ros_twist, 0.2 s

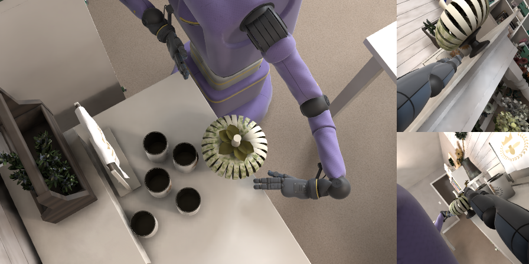R 258 171 121, -70 70 -12, 69 71 15, 26, tips 51 88 63, 26 130 85, 7 130 85. L 247 648 -20, 40 -25 -88, -76 45 -47, 26, tips 51 -88 63, 26 -130 85, 7 -130 85. Camera 589 703 1342, -16 -24 -96, -86 51 1

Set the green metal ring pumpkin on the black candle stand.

right_twist: {linear: {x: 0.000, y: 0.000, z: 0.000}, angular: {x: 0.00, y: 0.00, z: 0.00}}
right_gripper: {position: 0.026}
right_thumb: {thumb_x: 0.000, thumb_y: 0.000, thumb_z: 0.000}
right_index: {index_x: 0.000, index_y: 0.000, index_z: 0.000}
right_middle: {middle_x: 0.000, middle_y: 0.000, middle_z: 0.000}
left_twist: {linear: {x: -0.091, y: -0.196, z: -0.023}, angular: {x: 0.02, y: -0.02, z: -0.02}}
left_gripper: {position: 0.026}
left_thumb: {thumb_x: 0.000, thumb_y: 0.000, thumb_z: 0.000}
left_index: {index_x: 0.000, index_y: 0.000, index_z: 0.000}
left_middle: {middle_x: 0.000, middle_y: 0.000, middle_z: 0.000}
